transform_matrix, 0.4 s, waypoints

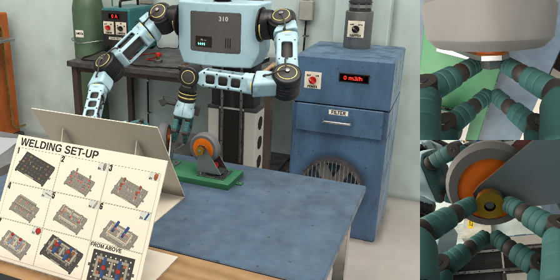R 388 -115 907, -37 93 1, -11 -4 -99, 20, tips 18 -18 131, 19 18 131, -19 6 127, -19 -7 127. L 377 -11 906, 4 -17 -99, -97 -25 0, 13, tips 18 15 131, 19 -14 130, -19 -4 130, -19 7 130. Base. Camera 1913 783 1495, -86 -38 -33, -41 91 1
right matrix: 0.922 -0.110 -0.370 0.388 0.368 -0.038 0.929 -0.115 -0.116 -0.993 0.005 0.907; gripper: 0.020; thumb: 0.018 -0.018 0.131; index: 0.019 0.018 0.131; middle: -0.019 0.006 0.127; ring: -0.019 -0.007 0.127
left matrix: 0.251 -0.967 0.041 0.377 -0.953 -0.254 -0.167 -0.011 0.172 0.003 -0.985 0.906; gripper: 0.013; thumb: 0.018 0.015 0.131; index: 0.019 -0.014 0.130; middle: -0.019 -0.004 0.130; ring: -0.019 0.007 0.130
base: 0.000 0.000 0.000

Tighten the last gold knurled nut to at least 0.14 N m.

right matrix: 0.326 -0.890 -0.318 0.399 0.194 -0.266 0.944 -0.111 -0.925 -0.369 0.086 0.922; gripper: 0.006; thumb: 0.019 -0.007 0.127; index: 0.019 0.002 0.125; middle: -0.019 0.002 0.125; ring: -0.019 -0.003 0.125
left matrix: 0.250 -0.967 0.042 0.377 -0.953 -0.253 -0.166 -0.012 0.172 0.002 -0.985 0.906; gripper: 0.000; thumb: 0.018 0.003 0.126; index: 0.021 0.004 0.122; middle: -0.019 0.012 0.121; ring: -0.019 -0.009 0.122
